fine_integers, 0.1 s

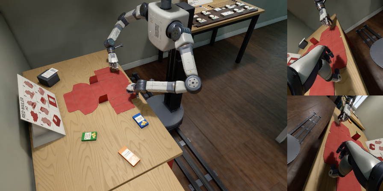R 398 -179 30, 2 12 -99, 18 98 12, 27, tips 16 18 106, 16 76 107, 6 44 75, -10 40 66, -22 39 60. L 402 176 31, 2 -12 -99, -17 98 -12, 27, tips 17 -18 107, 16 -76 107, 6 -44 74, -10 -40 66, -22 -39 60. Base. Camera 803 1122 1041, -32 -63 -71, -88 47 -1
39801,-17947,3002,2853,31109,1949,2712,1649,1764,10629,1617,7592,10730,621,4361,7456,-1000,4025,6605,-2169,3920,5958,40161,17600,3060,-2616,31129,-1897,2706,1652,-1787,10653,1615,-7613,10730,621,-4373,7392,-1001,-4034,6601,-2157,-3930,5953,0,0,0

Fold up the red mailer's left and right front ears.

39836,-17921,2344,2875,31120,1948,2716,1638,1701,10572,1582,7598,10730,622,4362,7466,-1004,4024,6613,-2147,3922,5964,40176,17585,2381,-2615,31145,-1892,2706,1657,-1794,10655,1581,-7620,10730,623,-4374,7401,-1003,-4038,6608,-2133,-3929,5959,-1,-23,1
